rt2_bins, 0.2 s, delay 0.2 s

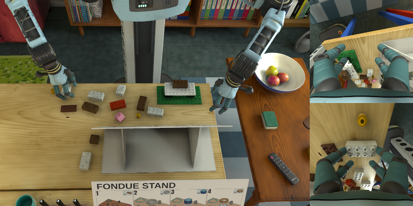R 251 -392 28, 5 20 -98, -97 25 0, 59, tips 19 -37 131, 19 38 131, -19 27 130, -19 -28 130. L 467 181 81, -8 -19 -98, 92 -40 0, 72, tips 19 44 131, 19 -44 131, -19 -44 131, -19 43 131. Base. Camera 1024 -238 1001, -54 16 -83, 23 97 4

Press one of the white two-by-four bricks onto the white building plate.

0 147 163 136 128 129 93 154 128 128 128 128 128 128 128 128 128 128 128 128 128 128 128 128 128 128 90 128 128 128 128 128 128 128 128 128 128 128 128 128 128 128
